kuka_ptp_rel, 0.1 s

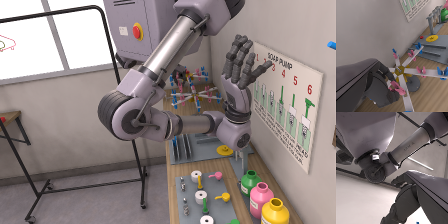R joints -60 -4 128 7 109 -10, 70 -301 593, 60 -28 75, -75 12 65, 96, tips 15 -12 123, 26 105 124, 5 106 125, -16 106 122, -40 102 103. L joints 9 44 76 77 -72 -68, 454 499 232, 0 1 -100, -61 79 0, 9, tips 16 -29 124, 22 -62 125, 5 -45 63, -12 -43 56, -28 -41 51. Torso joints 705. Base. Camera -421 -644 747, 49 75 -44, 79 -60 -14

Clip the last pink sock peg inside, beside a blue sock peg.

L: PTP_REL {A1 0.13, A2 -0.15, A3 -0.23, A4 -0.12, A5 -0.01, A6 -0.16}
L: GRIP(0.0)
